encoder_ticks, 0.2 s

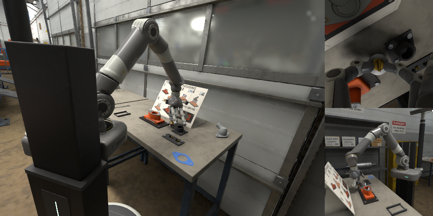R joints 32 32 7 102 -34 68 116, 485 -263 37, -24 -6 -97, -84 -48 24, 18, tips 0 -22 158, 30 121 160, 0 20 160, -30 124 157. Torso joints 716. Base. Camera -426 -398 435, 92 22 -31, 26 -96 8
2411,2412,2126,3210,1661,2822,3364,18,0,-22,158,30,121,160,0,20,160,-30,124,157,716,0,0,2048

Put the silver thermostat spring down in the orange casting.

2411,2413,2126,3209,1661,2822,3363,9,0,-17,158,30,125,156,0,15,160,-30,124,157,716,0,0,2048
